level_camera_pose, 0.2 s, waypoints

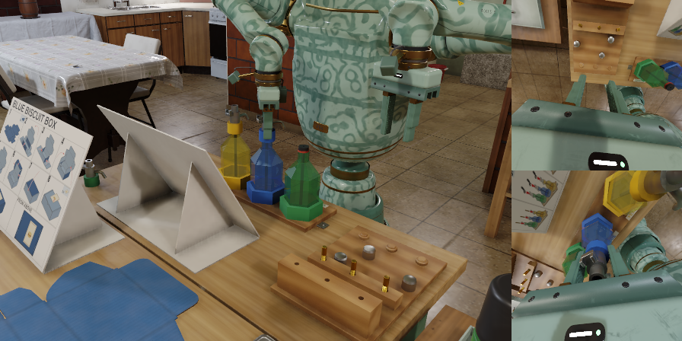R 31 390 1096, -1 100 0, -5 0 100, 40. L 264 283 798, -2 100 0, -62 -1 78, 39. Base. Camera 590, 0 42 91, 100 -1 0
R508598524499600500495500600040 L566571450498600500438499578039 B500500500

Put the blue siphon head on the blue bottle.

R508598524499600499533501595000
